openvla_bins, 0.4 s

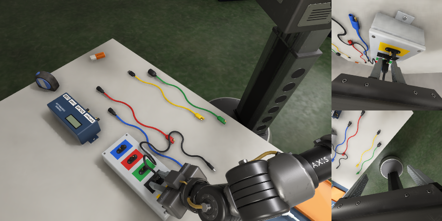R 22 -387 694, -3 60 80, -22 -79 58, 110. L -18 180 595, -59 4 81, -61 64 -47, 26. Camera 660, 3 -60 -80

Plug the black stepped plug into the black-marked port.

128 128 128 128 128 128 255 128 127 128 128 114 108 59
